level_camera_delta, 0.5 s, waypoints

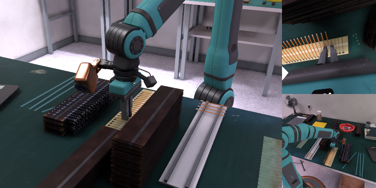R -37 446 717, 0 100 0, -42 0 -91, 10. Camera 470, 1 47 88, 100 -1 0

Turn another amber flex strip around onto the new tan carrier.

R544455542500413500500
